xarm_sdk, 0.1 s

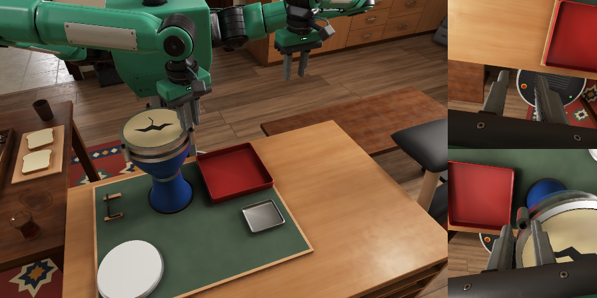R 522 45 306, -1 0 -100, 39 -92 -1, 22. L 422 350 334, 0 1 -100, 7 -100 -1, 32. Base. Camera 1113 7 753, -72 14 -68, 23 97 -4
right.set_servo_cartesian([521.8, 44.7, 306.4, -179.6, 0.3, 22.8])
right.set_gripper_position(173)
left.set_servo_cartesian([422.1, 349.6, 333.9, -179.6, 0.2, 4.0])
left.set_gripper_position(247)
base.move(0.0, 0.0, 0.0)

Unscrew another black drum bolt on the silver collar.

right.set_servo_cartesian([521.9, 44.4, 305.0, -179.9, -0.1, 1.8])
left.set_servo_cartesian([422.2, 349.8, 333.7, -179.7, 0.2, 4.0])
base.move(0.1, -0.1, 0.0)
